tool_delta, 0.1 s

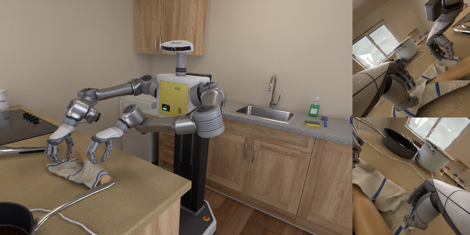R -485 453 838, 0 100 0, -49 0 -87, 29, tips 15 28 134, 25 73 135, 7 73 135, -12 74 131. L -309 420 780, -20 96 -19, 71 28 65, 25, tips 15 -30 135, 25 -71 135, 6 -71 136, -11 -72 131. Base. Camera 1400, 1 28 96, 100 -4 0

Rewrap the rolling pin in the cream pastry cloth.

R500499504500500500499t500500500i500500500m500500500r500500500 L500501504500500500499t500500500i500500500r500500500 B500500500
